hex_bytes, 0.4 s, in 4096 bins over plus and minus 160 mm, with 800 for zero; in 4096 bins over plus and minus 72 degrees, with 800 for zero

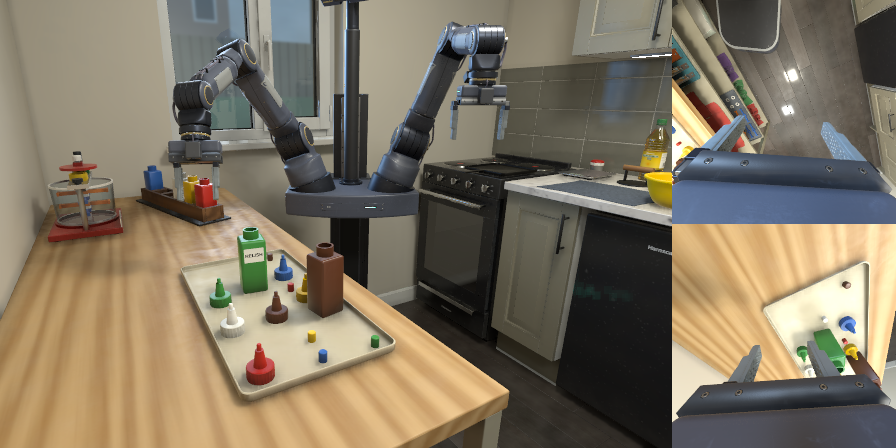R -313 211 908, 5 96 -29, 99 0 16, 66. L 364 90 1077, 0 100 0, 100 0 0, 110. Base. Camera 395, 0 29 96, 100 0 0

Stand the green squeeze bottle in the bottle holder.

405BB89437C27F07386717FD809803800800800000800800800
